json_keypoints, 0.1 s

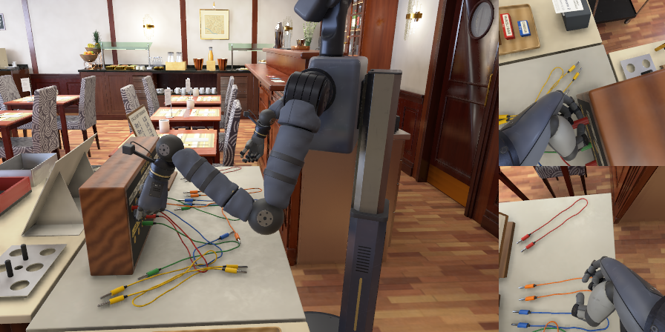R 454 -294 141, 40 64 -65, 9 -74 -67, 11, tips 17 28 106, 17 66 108, 7 43 74, -10 40 66, -21 39 59. L 508 380 179, 69 -32 -65, 31 -67 67, 1, tips 15 -35 105, 18 -58 109, 7 -45 63, -11 -43 56, -22 -42 51. Camera -140 1189 635, 33 -89 -31, -93 -35 1
{"right": {"points": [406.0, -371.2, 219.0, 452.6, -282.4, 151.2, 455.4, -305.5, 130.0], "thumb": [17.3, 28.3, 106.3], "index": [17.3, 66.1, 108.1], "middle": [6.5, 43.5, 73.9], "ring": [-10.2, 39.9, 65.8], "little": [-21.2, 39.3, 59.1]}, "left": {"points": [425.3, 419.0, 256.4, 511.6, 373.3, 186.0, 505.2, 387.3, 172.0], "thumb": [14.7, -35.3, 105.5], "index": [18.2, -57.7, 109.1], "middle": [6.5, -44.6, 63.2], "ring": [-10.5, -42.9, 55.9], "little": [-21.8, -41.6, 51.1]}}

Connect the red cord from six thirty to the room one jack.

{"right": {"points": [407.6, -371.0, 218.5, 454.1, -282.1, 150.7, 456.8, -305.4, 129.4], "thumb": [17.5, 28.4, 106.3], "index": [17.2, 66.1, 108.2], "middle": [6.5, 43.5, 74.1], "ring": [-10.3, 39.8, 65.7], "little": [-21.5, 39.3, 58.5]}, "left": {"points": [420.7, 417.0, 257.1, 507.0, 371.5, 186.5, 500.9, 385.0, 173.1], "thumb": [19.5, -53.2, 95.3], "index": [22.5, -38.7, 96.2], "middle": [6.5, -44.1, 63.8], "ring": [-10.3, -42.7, 55.7], "little": [-21.1, -40.8, 51.9]}}
